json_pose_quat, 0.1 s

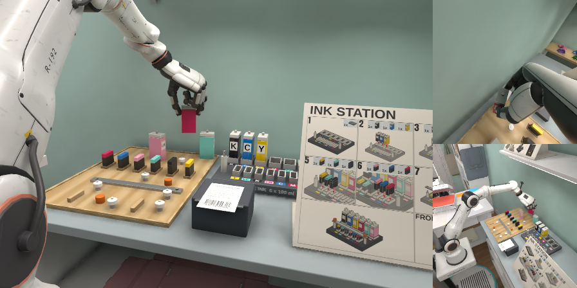R 853 76 180, 34 12 -93, 36 -93 1, 26, tips 21 33 177, 21 99 178, 9 62 96, -14 57 86, -30 57 78. Base. Camera -72 -251 347, 93 23 -28, 24 -97 2
{"arm": {"position": [0.853, 0.076, 0.180], "rotation": [0.030, -0.966, -0.182, -0.180], "gripper": 0.026, "thumb": [0.021, 0.033, 0.177], "index": [0.021, 0.099, 0.178], "middle": [0.009, 0.062, 0.096], "ring": [-0.014, 0.057, 0.086], "little": [-0.030, 0.057, 0.078]}, "base": [0.000, 0.000, 0.000]}

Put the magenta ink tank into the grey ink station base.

{"arm": {"position": [0.847, 0.037, 0.206], "rotation": [0.043, -0.950, -0.253, -0.177], "gripper": 0.012, "thumb": [0.021, 0.043, 0.175], "index": [0.023, 0.089, 0.176], "middle": [0.009, 0.062, 0.093], "ring": [-0.014, 0.058, 0.083], "little": [-0.030, 0.057, 0.075]}}
